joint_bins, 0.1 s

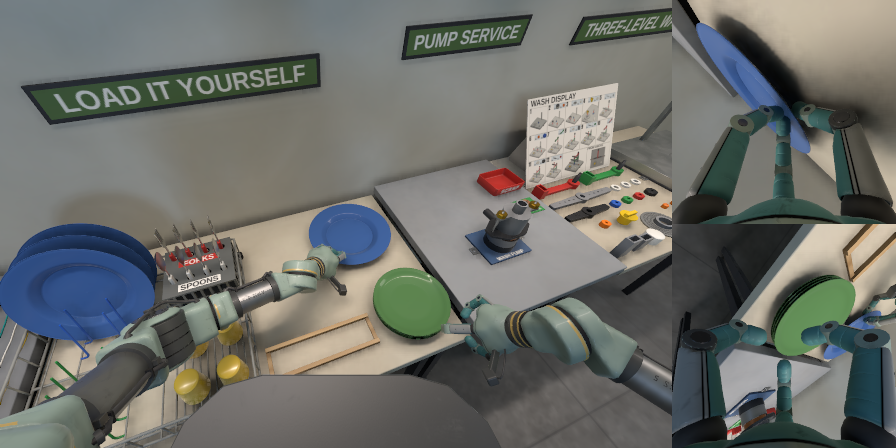R joints 2 61 -27 130 -153 72 173, 380 -276 857, 41 30 -86, 71 50 50, 43, tips 0 -29 132, 25 15 132, -25 15 133. L joints 43 16 -72 74 16 -44 66, 635 2 790, 73 -33 -60, -54 25 -80, 7, tips 0 19 146, 7 -5 148, -7 -5 147. Torso joints 436. Base. Head 0 46. Camera 105 -2 1473, 70 0 -72, 0 -100 0

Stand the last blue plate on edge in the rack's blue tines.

128 128 128 128 128 128 128 76 128 128 128 128 128 128 128 128 128 128 128 128 129 129 127 128 26 128 120 123 119 134 118 138 133 118 128 128 128 128 128 128
